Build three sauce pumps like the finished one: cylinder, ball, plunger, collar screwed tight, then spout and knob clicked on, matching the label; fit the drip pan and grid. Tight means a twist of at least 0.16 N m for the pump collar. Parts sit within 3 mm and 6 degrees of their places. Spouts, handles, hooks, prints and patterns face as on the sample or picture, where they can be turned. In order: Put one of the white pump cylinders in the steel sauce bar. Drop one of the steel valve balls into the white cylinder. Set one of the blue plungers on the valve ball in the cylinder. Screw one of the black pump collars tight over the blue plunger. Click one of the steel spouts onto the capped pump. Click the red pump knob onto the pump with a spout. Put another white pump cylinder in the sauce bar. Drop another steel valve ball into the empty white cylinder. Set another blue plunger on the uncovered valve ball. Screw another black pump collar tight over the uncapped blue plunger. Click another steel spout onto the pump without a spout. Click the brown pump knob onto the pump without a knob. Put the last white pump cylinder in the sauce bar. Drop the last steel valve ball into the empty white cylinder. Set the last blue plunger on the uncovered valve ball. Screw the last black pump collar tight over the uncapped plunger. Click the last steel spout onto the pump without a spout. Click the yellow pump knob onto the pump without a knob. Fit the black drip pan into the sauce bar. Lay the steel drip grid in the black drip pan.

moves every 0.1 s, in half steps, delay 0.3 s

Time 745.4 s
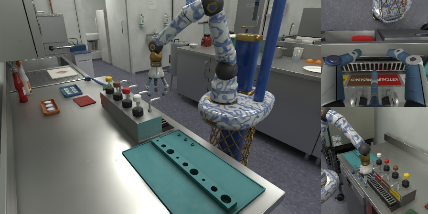C525 R494604516500600500507500400069t500457647i537521646m463521647e556494491

done
